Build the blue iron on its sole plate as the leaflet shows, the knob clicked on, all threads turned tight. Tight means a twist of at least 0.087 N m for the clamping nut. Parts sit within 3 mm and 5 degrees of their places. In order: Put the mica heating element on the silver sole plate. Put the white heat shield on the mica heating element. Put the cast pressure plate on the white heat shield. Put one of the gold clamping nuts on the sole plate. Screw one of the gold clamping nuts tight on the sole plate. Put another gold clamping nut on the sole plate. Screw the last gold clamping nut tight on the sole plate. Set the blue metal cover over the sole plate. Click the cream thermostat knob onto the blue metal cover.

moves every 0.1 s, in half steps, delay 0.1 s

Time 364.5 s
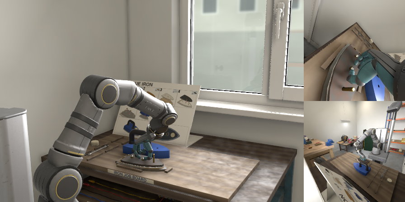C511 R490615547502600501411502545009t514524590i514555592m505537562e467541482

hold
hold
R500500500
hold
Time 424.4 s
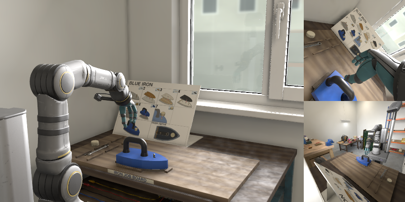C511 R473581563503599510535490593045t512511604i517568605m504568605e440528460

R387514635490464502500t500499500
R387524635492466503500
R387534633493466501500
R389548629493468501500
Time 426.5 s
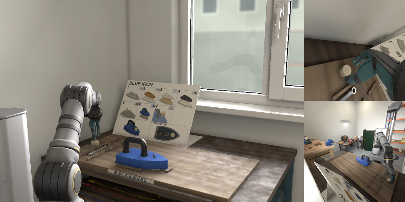C511 R434612606500600500497500600046t512510604i517568605m504569605e441549503

R498534499
hold
R500508500
hold
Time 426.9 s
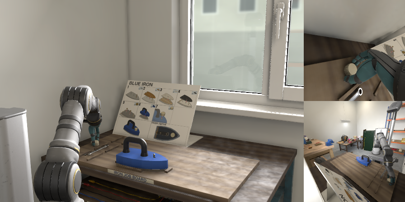C511 R434616606500600500497500600046t512510604i517568605m504569605e441550504

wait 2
Rt500503500i500497500m500497500
Rt500505500i500495500m500495500
Rt500505500m500495500
Rt500505500i500495500m500495500
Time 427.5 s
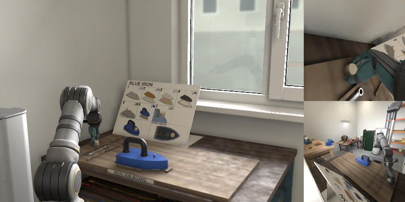C511 R434616606500600500497500600039t512513604i517565606m504565605e441550504

Rt500504500i500495500m500495500
Rt500504500i500494500m500495500
Rt500504500i500494500m500495500
Rt500499500i500499500m500495500
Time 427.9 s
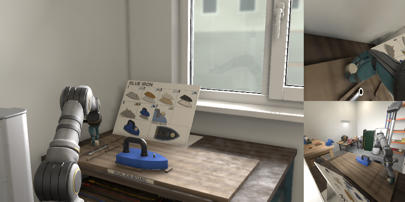C511 R434616606500600500497500600030t513517605i517559606m504559605e441550504

Rt500501500i500498500m499500500
Rt502520495i500487496m500495498
Rt504537486i499476491m500490496
Rt506545475i499469485m501485493
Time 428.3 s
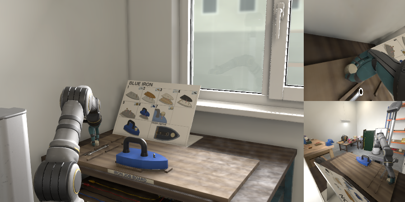C511 R434616606500600500497500600026t513519604i518557605m503558605e441550504

Rt505543476m501484493
Rt504538482i500472488m501485494
Rt503531487i499476491m500487495
hold
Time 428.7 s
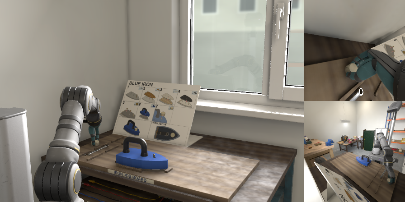C511 R434616606500600500497500600024t513521604i519556605m503558605e441550504

Rt503532486
hold
hold
R503478497
